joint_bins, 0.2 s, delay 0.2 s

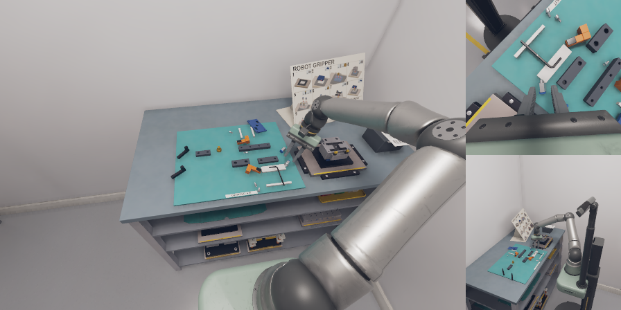R joints 68 54 62 98 -30 68 -136, 490 -171 58, -13 35 -93, 69 70 17, 28. Torso joints 531. Base. Head -9 49. Camera 10 138 660, 65 -10 -75, -15 -99 0

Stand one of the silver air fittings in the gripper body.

128 129 127 129 127 126 128 66 128 128 128 128 128 128
